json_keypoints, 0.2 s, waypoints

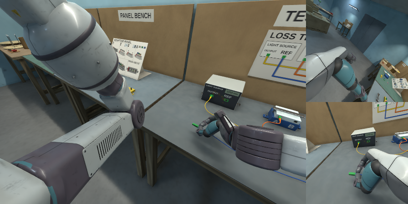R 679 49 43, 15 65 -75, 97 -23 -1, 0, tips 24 47 133, 28 68 136, 8 55 82. L 396 573 447, 58 70 -41, 77 -63 0, 119, tips 21 14 152, 30 -130 154, 6 -130 154. Base. Camera 255 43 445, 71 40 -58, 49 -87 0
{"right": {"points": [661.6, -29.3, 132.4, 669.7, 50.9, 42.9, 689.1, 46.2, 42.8], "thumb": [24.2, 46.6, 133.2], "index": [27.6, 67.6, 135.9], "middle": [8.4, 55.2, 81.9]}, "left": {"points": [326.5, 488.4, 496.4, 449.4, 528.8, 446.5, 341.9, 616.9, 446.7], "thumb": [21.4, 13.5, 151.9], "index": [29.9, -129.6, 153.6], "middle": [5.8, -130.1, 154.5]}, "base": [0.0, 0.0, 0.000]}

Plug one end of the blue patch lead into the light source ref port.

{"right": {"points": [666.4, -30.8, 141.3, 686.6, 46.1, 50.8, 705.0, 38.4, 50.6], "thumb": [25.2, 51.6, 131.2], "index": [28.3, 62.7, 132.9], "middle": [8.4, 55.7, 80.3]}, "left": {"points": [326.5, 488.9, 496.3, 449.5, 529.2, 446.4, 342.0, 617.4, 446.5], "thumb": [21.3, 13.5, 151.9]}}
